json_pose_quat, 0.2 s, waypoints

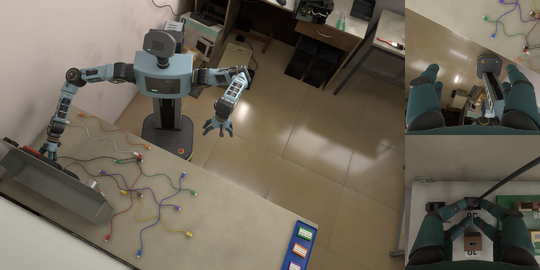R 523 -652 75, 81 -31 -50, 37 93 1, 19, tips 19 -16 129, 19 19 130, -19 9 130, -19 -9 130. L 454 298 461, 0 0 -100, 0 -100 0, 112, tips 19 66 131, 19 -66 131, -19 -66 131, -19 66 131. Base. Camera 1140 131 1730, -46 6 -89, -2 100 8
{"right": {"position": [0.523, -0.652, 0.075], "rotation": [0.492, 0.164, 0.851, -0.088], "gripper": 0.019, "thumb": [0.019, -0.016, 0.129], "index": [0.019, 0.019, 0.130], "middle": [-0.019, 0.009, 0.130], "ring": [-0.019, -0.009, 0.130]}, "left": {"position": [0.454, 0.298, 0.461], "rotation": [0.000, -1.000, -0.001, 0.001], "gripper": 0.112, "thumb": [0.019, 0.066, 0.131], "index": [0.019, -0.066, 0.131], "middle": [-0.019, -0.066, 0.131], "ring": [-0.019, 0.066, 0.131]}, "base": [0.000, 0.000, 0.000]}

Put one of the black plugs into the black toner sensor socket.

{"right": {"position": [0.513, -0.645, 0.076], "rotation": [0.490, 0.165, 0.852, -0.088], "gripper": 0.018, "thumb": [0.019, -0.018, 0.129], "middle": [-0.019, 0.013, 0.130], "ring": [-0.019, -0.013, 0.130]}, "left": {"position": [0.455, 0.298, 0.461]}}
